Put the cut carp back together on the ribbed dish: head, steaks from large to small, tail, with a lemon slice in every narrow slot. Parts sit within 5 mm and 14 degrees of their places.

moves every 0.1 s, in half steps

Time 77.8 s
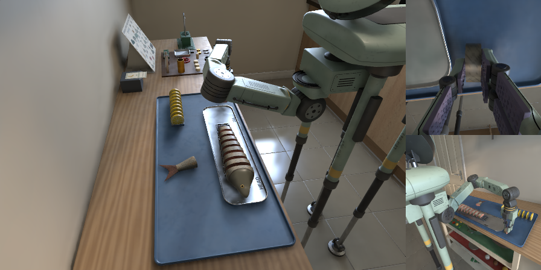C539 R521662527500600500502500600018e510600438

R499438478
R498450450500496500500
R498470419500494500500
R496488392500490500500
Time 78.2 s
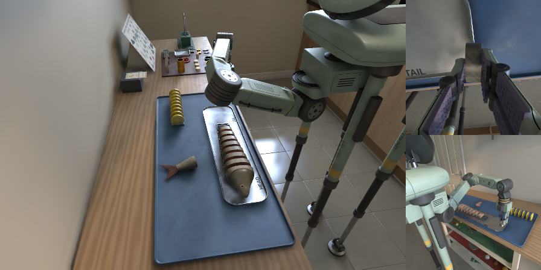C539 R521653515499600501499499600018e513597428

R496496377498490499500e544516379
R496502370498490499500e555526374
R495502372498490499500e563532379
R496502377498490499500e572528392
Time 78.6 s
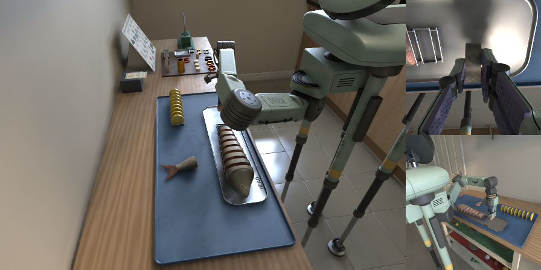C539 R520653489499600501491499600018e524602402

R497504387498492499500e574530403
R496518411498494499500
R497532440498494499500
R498538468
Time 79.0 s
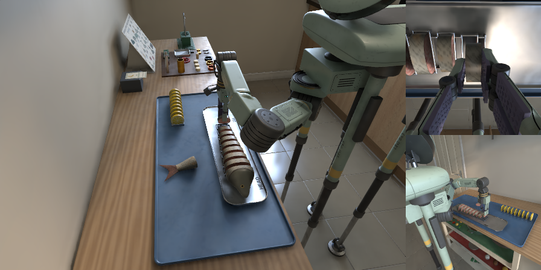C539 R519657473500600501487499599018e537608386

R500532488
R499518497
hold
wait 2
R499502502
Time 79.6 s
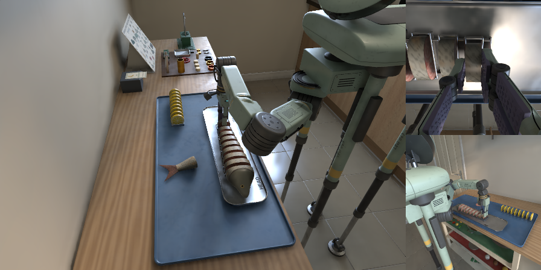C539 R519661472500600500487500599018e538610384

R499504502
R499508502
R502510501
R502510501
